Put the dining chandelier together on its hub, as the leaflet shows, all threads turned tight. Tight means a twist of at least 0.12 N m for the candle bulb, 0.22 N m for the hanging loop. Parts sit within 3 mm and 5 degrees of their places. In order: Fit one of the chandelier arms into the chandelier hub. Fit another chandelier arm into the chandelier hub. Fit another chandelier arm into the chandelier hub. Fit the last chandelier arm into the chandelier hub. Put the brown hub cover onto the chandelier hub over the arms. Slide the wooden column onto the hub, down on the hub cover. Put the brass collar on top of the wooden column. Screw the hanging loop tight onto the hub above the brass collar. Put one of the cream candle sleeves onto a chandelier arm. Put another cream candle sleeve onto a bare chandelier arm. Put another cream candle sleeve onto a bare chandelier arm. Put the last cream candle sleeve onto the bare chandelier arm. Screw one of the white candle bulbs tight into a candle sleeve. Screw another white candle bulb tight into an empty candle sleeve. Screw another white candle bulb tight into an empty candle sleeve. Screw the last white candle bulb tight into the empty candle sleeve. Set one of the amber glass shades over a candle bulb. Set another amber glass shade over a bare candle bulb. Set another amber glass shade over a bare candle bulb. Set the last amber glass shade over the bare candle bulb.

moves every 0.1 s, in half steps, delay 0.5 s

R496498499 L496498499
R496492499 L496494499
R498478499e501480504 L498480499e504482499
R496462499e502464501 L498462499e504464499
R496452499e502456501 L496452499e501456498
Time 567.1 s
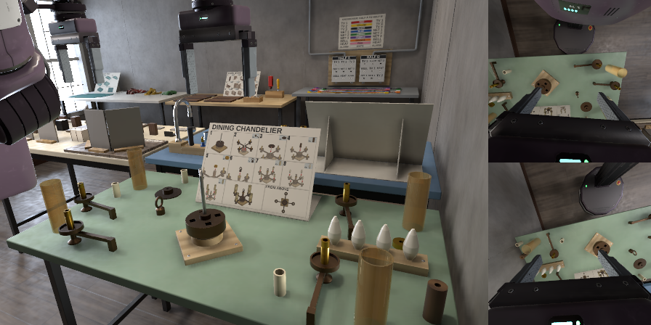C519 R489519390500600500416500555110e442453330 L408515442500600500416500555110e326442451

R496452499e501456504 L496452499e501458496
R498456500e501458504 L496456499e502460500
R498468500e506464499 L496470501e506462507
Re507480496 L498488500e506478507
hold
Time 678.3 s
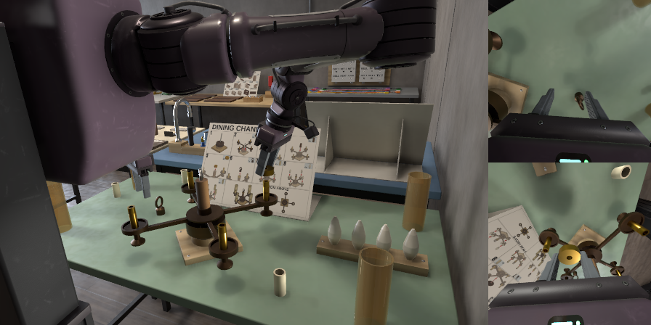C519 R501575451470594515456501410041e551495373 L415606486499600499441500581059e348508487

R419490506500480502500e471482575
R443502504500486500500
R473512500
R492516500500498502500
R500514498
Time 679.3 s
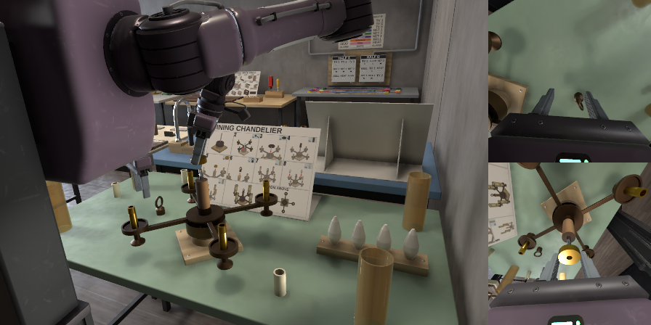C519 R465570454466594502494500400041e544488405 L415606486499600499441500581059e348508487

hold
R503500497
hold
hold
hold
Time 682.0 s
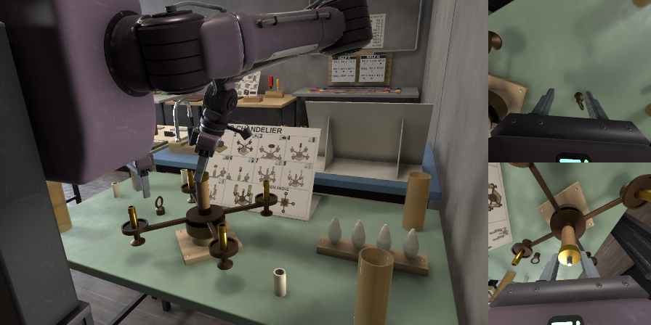C519 R466581454466594502494500400041e544494406 L415606486499600499441500581059e348508487

L500498498
R500500498
hold
hold
R498492499 L501500506500494500500
R500482498 L509502520500482500500
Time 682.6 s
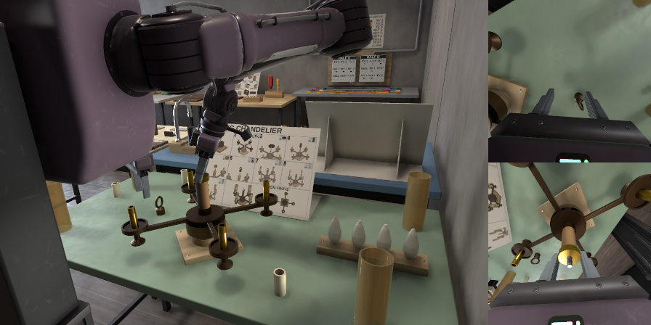C519 R466582453466594502494500400053e544494406 L415606486499600499441500581050e348508487

R500468498 L515504535500468500500
R500452498e499472494 L519504545500456500500
R513452486499504496500 L520508549502448500500
R539472468501512494500 L518514547502448500500
R561500454500518492500 L515520537502454500500
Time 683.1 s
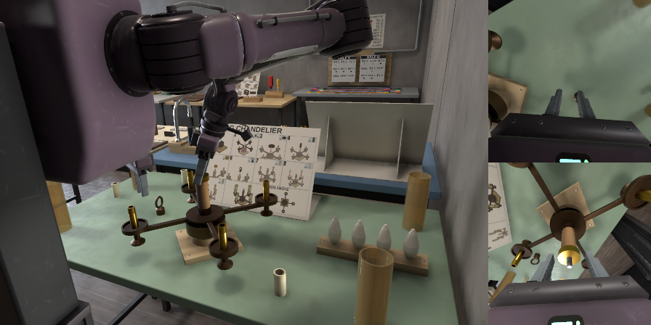C519 R466580453466594502494500400061e544493406 L416606489499600499436500577029e349508488

R575528444497524488500 L512524522500466500500
R575546438497528486500 L504522509500478500500
R571550437497530486500
R568550434494530485500
R566550432494530485500
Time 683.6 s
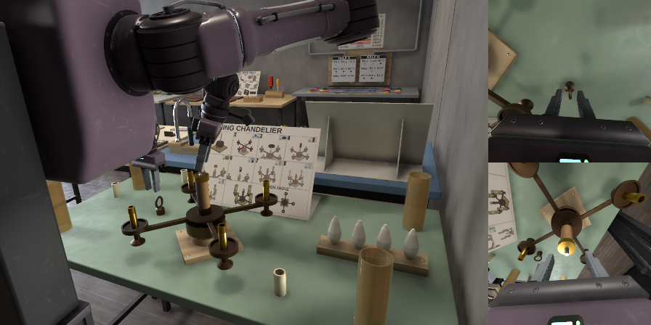C519 R472572449469595504488501401061e548490395 L420609501500600499411500545029e354512489

R561550429495528487500
R558550426493528487500
R555550423493530487500
R551550422493530487500
R545546423491526488500
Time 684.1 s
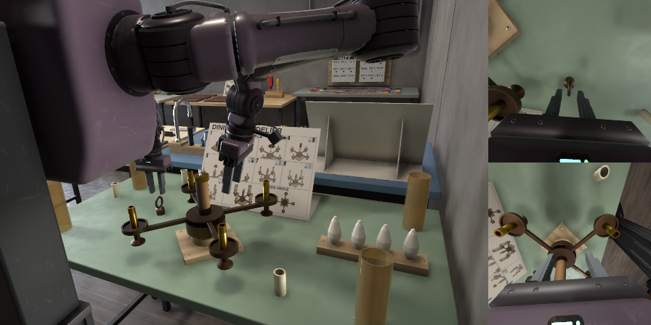C519 R492584433483598507462500408061e551498373 L422613503500600499405500532029e356514489

R538540429491522490500
R531534441494518493500
R523526453497512495500
R515516468
R505506486500502498500
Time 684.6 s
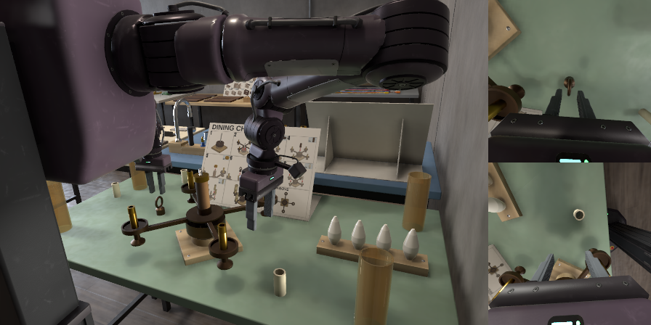C519 R508600410497600503436500423061e547503350 L422613503500600499405500532029e356514489

R499500496
R498498500500500500500
hold
hold
hold
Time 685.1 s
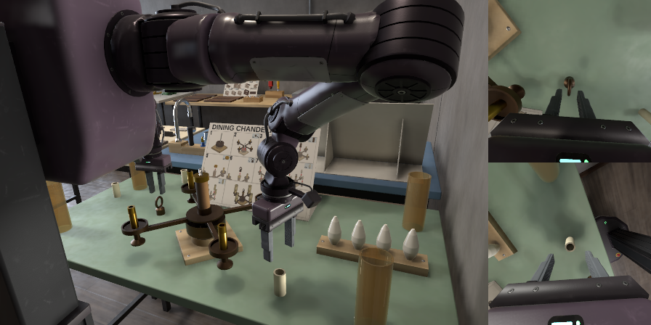C519 R514606400500600500429500430061e543503340 L422613503500600499405500532029e356514489

hold
R496498501
hold
hold
hold
L498516499
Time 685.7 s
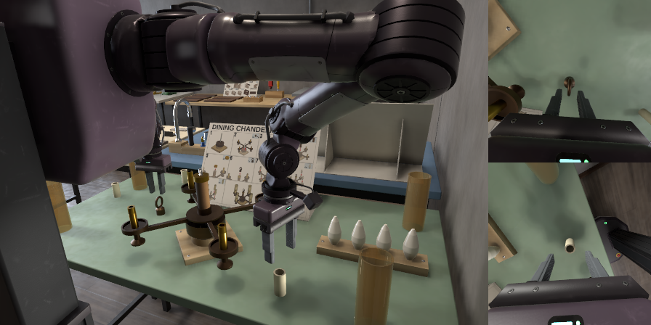C519 R514606400500600500429500430061e543503340 L422613503500600499405500532029e356514489

L498532499
R498500499 L498544499
L498548499e514518499
L498540499e512514499
L498528499e508514498
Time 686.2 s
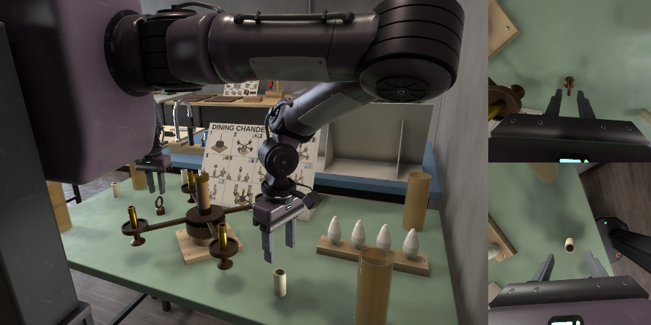C519 R514606400500600500429500430061e543503340 L422615503500600499405500532029e356515489

L498514499e504508499
Le504500501
hold
hold
hold
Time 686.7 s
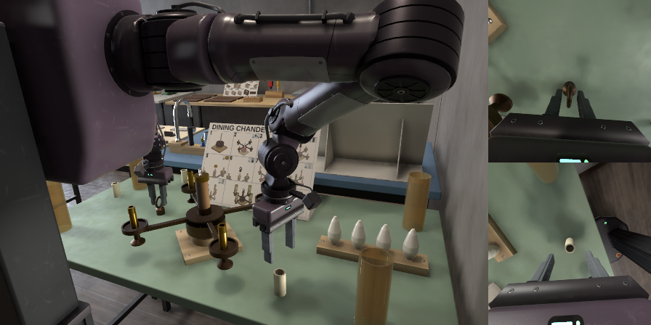C519 R514606400500600500429500430061e543503340 L421625503500600499405500532029e359519488

hold
hold
L500500498
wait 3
L498498500500500500471
hold
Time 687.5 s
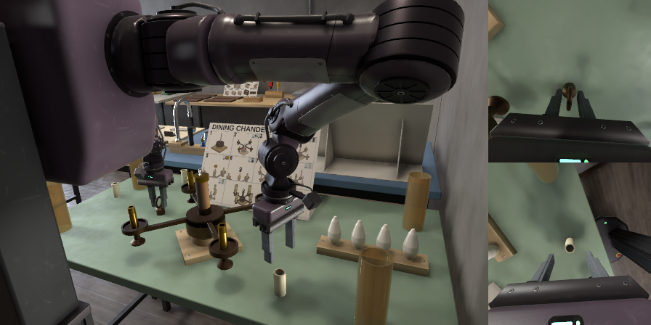C519 R514606400500600500429500430061e543504340 L422626503500600499405500532029e359519488

hold
hold
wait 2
L498492499
L498480499
L501462496501504498500
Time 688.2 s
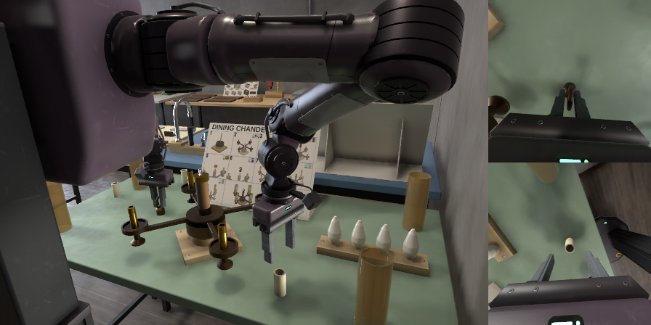C519 R514606400500600500429500430061e543504340 L422626503500600499405500532008e359519488

L504446493500508498500
L509432485500514500500
L522422474500522500500
L532418461500528500500e519458510
L542422453500532500500e536450512
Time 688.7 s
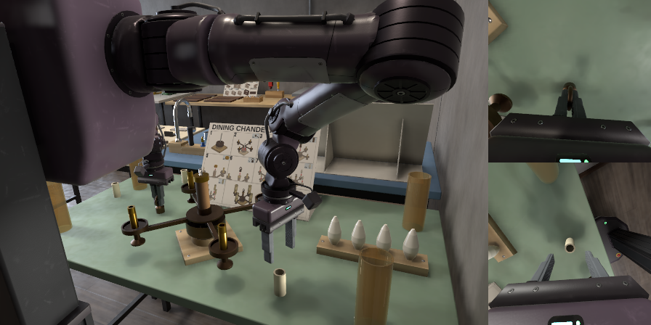C519 R514606400500600500429500430061e543504340 L422621503500600500406500534007e358517489

L549428447500532500500e550436512
Re503500505 L551434440500532500500e560430508
L555436439500532500500e566430502
L555438437500532500500e567432496
L553438438500532500500e564436491
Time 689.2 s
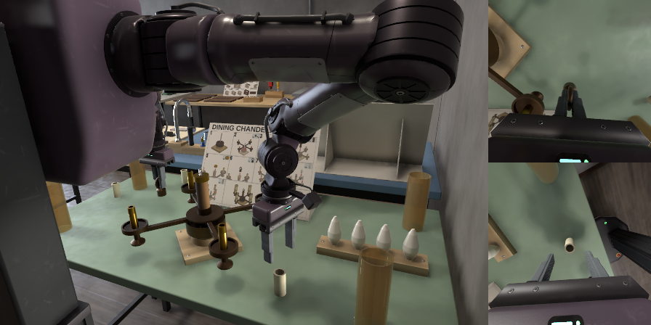C519 R514606400500600500429500430061e543503340 L429601495501600500415501553007e360507491

L553440438500532500500e564442484
L555438439500532498500e563440478
L555438439498532500500e562444475
R498498499 L553440440498530500500e559456473
L551442440500530500500e556460470
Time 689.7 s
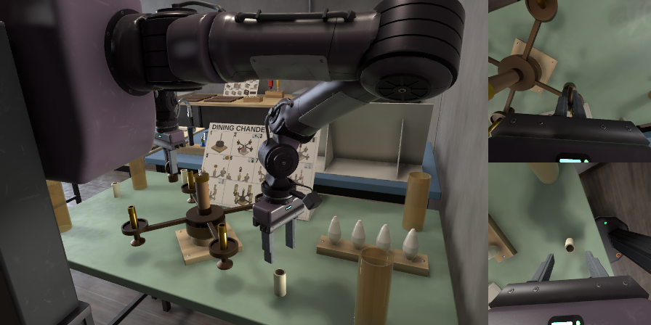C519 R514606400500600500429500430061e543503340 L445584478500600500435500576007e377488490

L548450445500526498500e553454462
L543464450500520498500e547462464
L530482464500512498500e537484476
L514502480500506500500
L502512493
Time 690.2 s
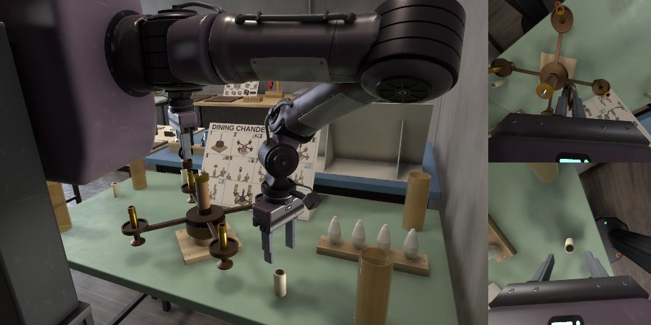C519 R514606400500600500429500430061e543503340 L461566460500600500463500593007e393474483

L498514499
L498508499
hold
hold
hold
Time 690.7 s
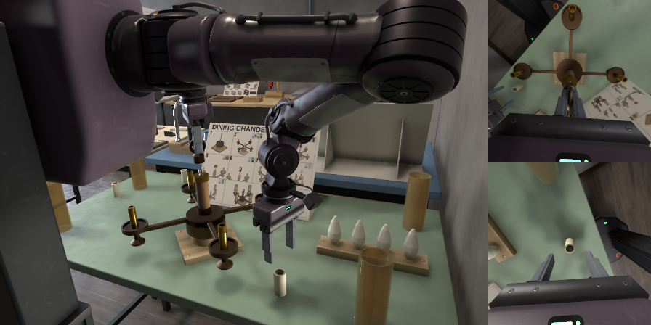C519 R514606400500600500429500430061e543503341 L467565454500600500471500596007e401469478

hold
hold
hold
hold
hold
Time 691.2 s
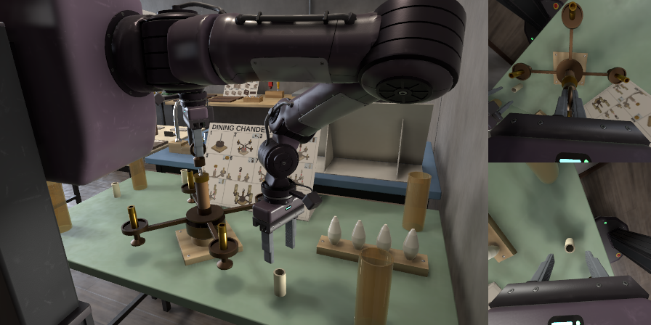C519 R514606400500600500429500430061e543503340 L468566454500600500471500596007e402470478

hold
L498502499
L498506499
L498508499
L498510499
L496510499
L496508499
L498508499
L498510499
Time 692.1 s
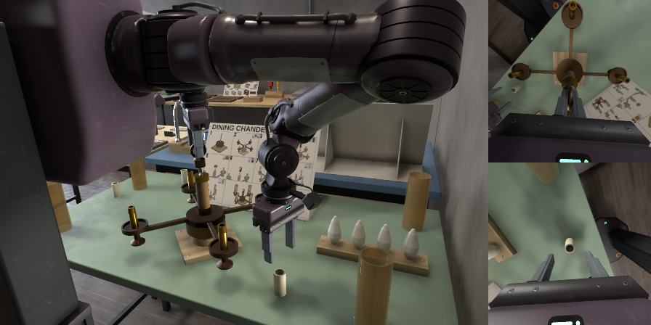C519 R514606400500600500429500430061e543503340 L468567454500600500471500596007e402471478

L498510499
L496510499
L496508499
L498498499
hold
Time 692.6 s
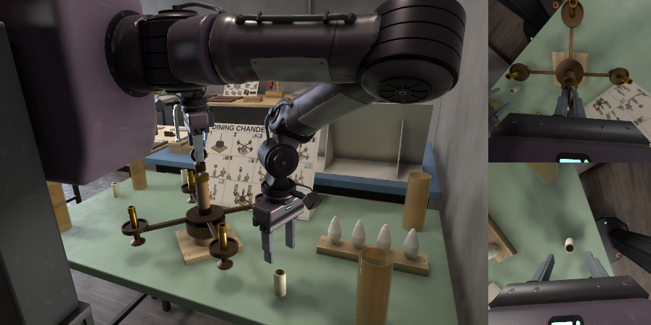C519 R514606400500600500429500430061e543503340 L468570454500600500471500596007e403473479

hold
hold
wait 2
L496498499500548500500
L496498499500596500500
L496498499500612500500e506468482
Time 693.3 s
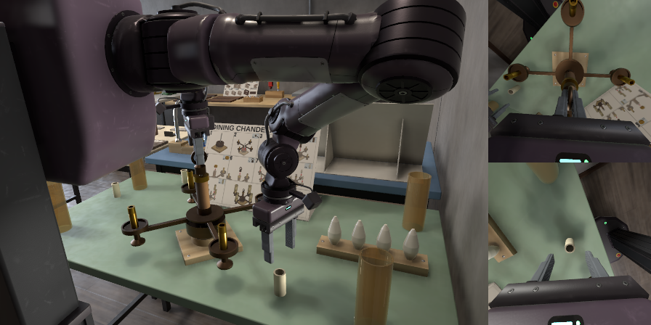C519 R514606400500600500429500430061e543503340 L468571454500600500471500596007e403473479

L496498499500614500500
L496498499500614500500e507468478
L496498501500614500500
L496498501500614500500e508468473
L496498501500612500500
L498498500500612500500e509470471
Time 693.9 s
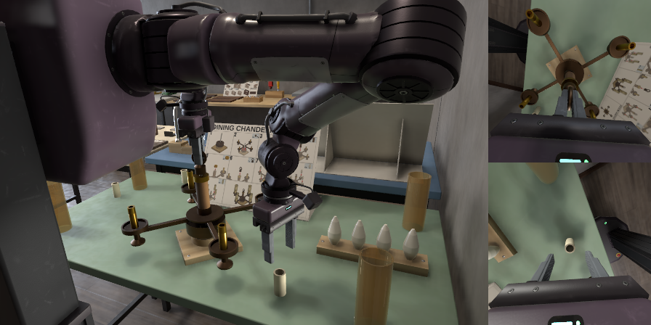C519 R514606400500600500429500430061e543503341 L468571453500600500547500588007e404467476

L498498500500614500500
L498498500500614500500e512470466
L498498500500614500500
L498498500500612500500
L498498500500612500500e509486477
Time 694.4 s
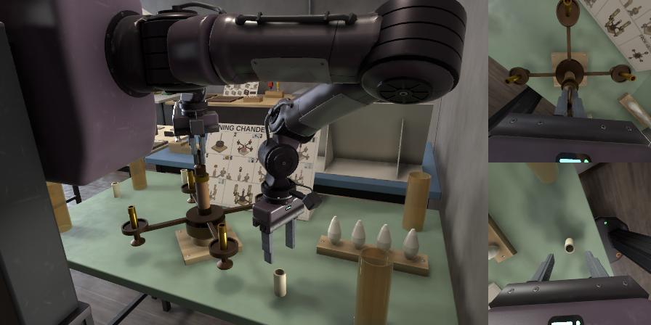C519 R514606400500600500429500430061e543503340 L467571453500600500600500491007e406459469

L500498500500614500500e505494488
L500498500500614500500e505498495
L500498500500614500500e504500499
L500498500500614500500e502502501
L500498500500614500500e503500497
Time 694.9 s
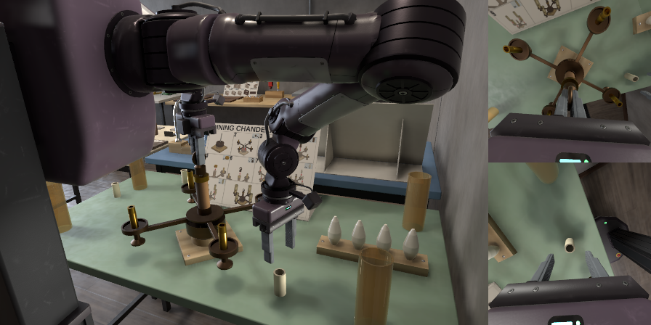C519 R514606400500600500429500430061e543503341 L467571453500600500549500413007e408452461

L500498498500614500500e504502499
L500498498500614500500e501504504
L500498498500614500500e502502500
L500498498500612500500e503500497
L500498498500612498500
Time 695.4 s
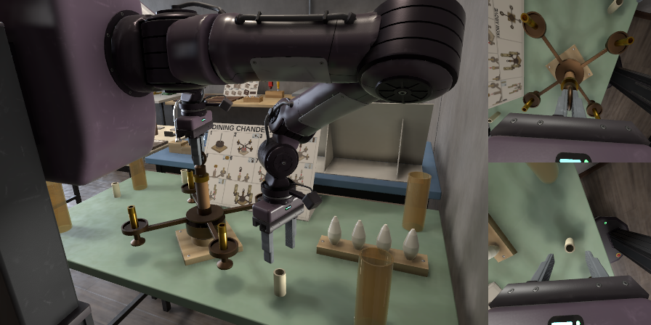C519 R514606400500600500429500430061e543503340 L467571454500600500438500422007e408452460

L500498498500614498500
L498498499500608500500
L498498499500566500500e505496488
L498498499500522500500
hold
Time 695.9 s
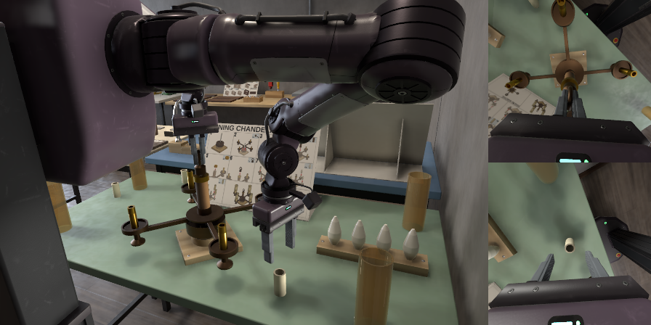C519 R514606400500600500429500430061e543503340 L467571454500600500401500517007e408451459

hold
L498498499500500500540
L498498499500500500540
L498498499500500498540
L498498499500500498540
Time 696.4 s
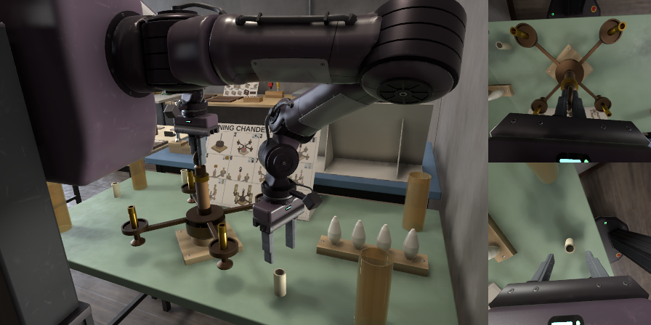C519 R514606400500600500429500430061e543504340 L468571454500600500416500554007e409449456

L498498499500500500540
L498498499500500500540
L498498499500500500540
L498498499500500500540
L498498499500500500540
L496500499500500500530
L496500499
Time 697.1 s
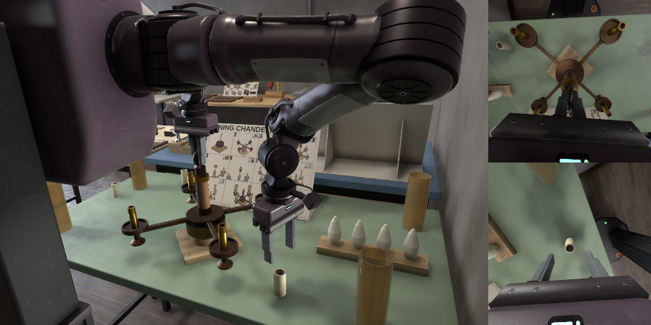C519 R514606400500600500429500430061e543503340 L468571454500600500416500554007e409449456

hold
L498498499
hold
L498498499500492498500
L498498499500452498500
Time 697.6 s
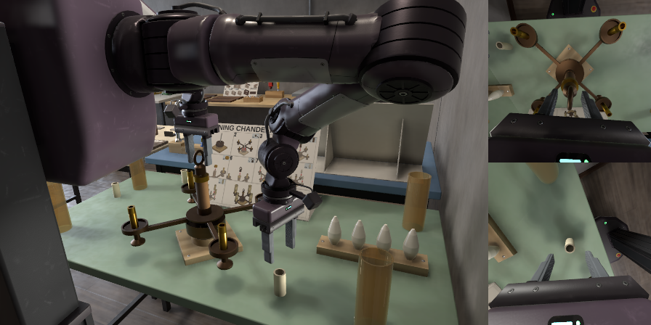C519 R514606400500600500429500430061e543503340 L468571454500600500416500554047e409449456

L496500499500410500500
L498500499500392500500
L498500499500388500500
L498498499500386500500
L496498499500388500500
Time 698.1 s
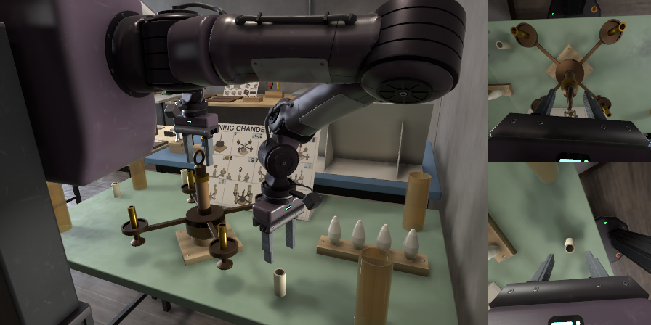C519 R514606400500600500429500430061e543503340 L468571454501600500412501548054e408450457

L495500497500388500500
L497500497500388500500e499526523
L498498499500388500500
L498498500502386500500
L498500499500386500500
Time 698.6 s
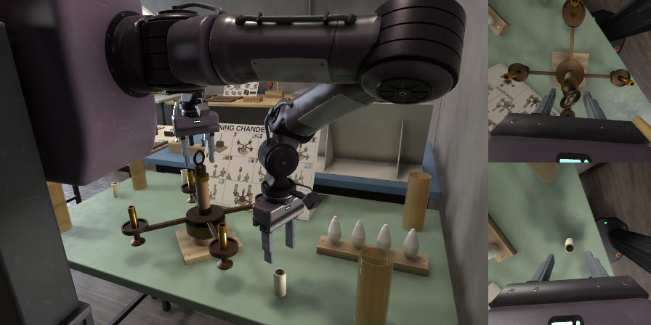C519 R514606400500600500429500430061e543503340 L468571454500600500413500450054e406457467

L496500499500388500500
L496500499500388500500
L498498499500388500500e499528515
L498498499500388500500
L498500499500388500500
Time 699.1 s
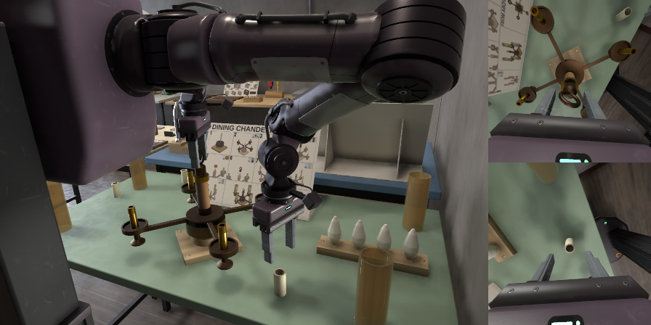C519 R514606400500600500429500430061e543503340 L467571454500600500502500400054e404466474

L495500497500388500500
L496500499500386500500e501512504
L498500499500388500500e502500500
L497498497500388500500e503496497
L497498497500386500500e502500500
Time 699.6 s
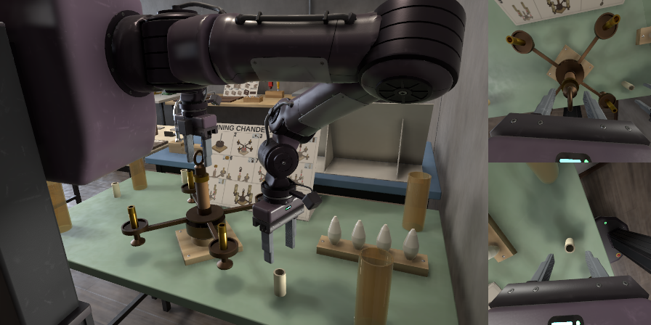C519 R514606400500600500429500430061e543503340 L467571454500600500588500453054e403474479

L498498499500386500500e503500497
L496500499500388500500e502502500
L496500499500388500500e502506501
L498498499500388500500e504502499
L498498499500394500500
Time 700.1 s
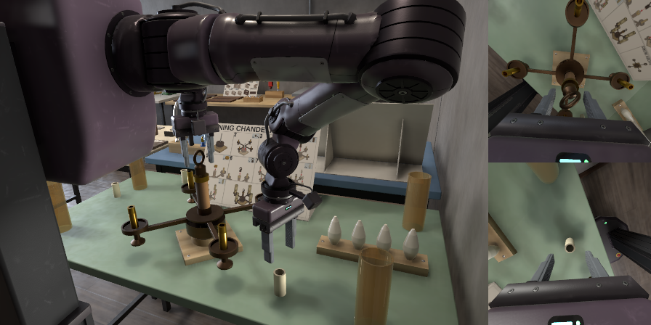C519 R514606400500600500429500430061e543503340 L467572453500600500577500564054e403476480

L498500499500434500500
hold
hold
hold
hold
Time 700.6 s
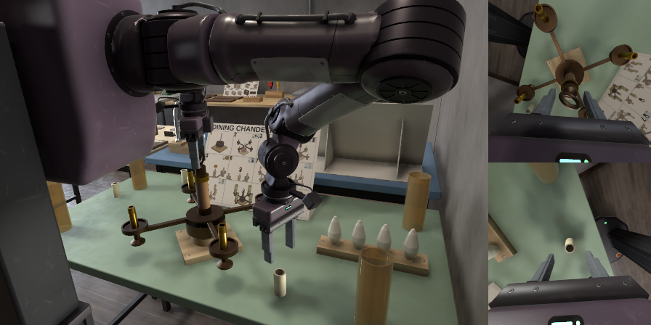C519 R514606400500600500429500430061e543503340 L467572453500600500493500600054e403477481

hold
L496498499
hold
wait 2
L497498497500500500460
L497498497500500500460e501494498
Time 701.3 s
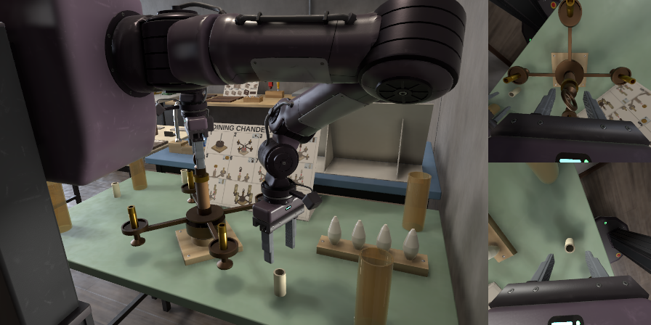C519 R514606400500600500429500430061e543503340 L467572453500600500474500597054e403478481

L498500499500500498460
hold
hold
L496498499500500500460
hold
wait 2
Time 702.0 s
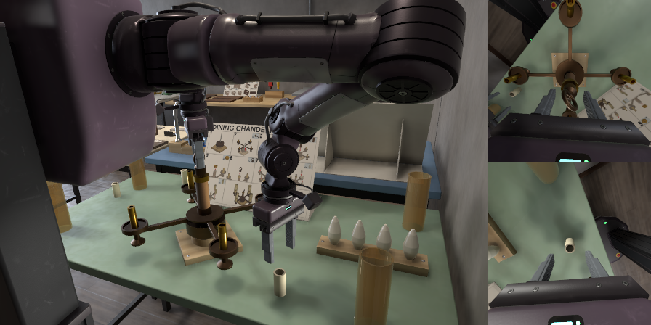C519 R514606400500600500429500430061e543503340 L467572453501600500474501597047e402478481

hold
L498498499500524500500
L498500499500570500500
L498500499500602500500e507472486
L498500499500610500500
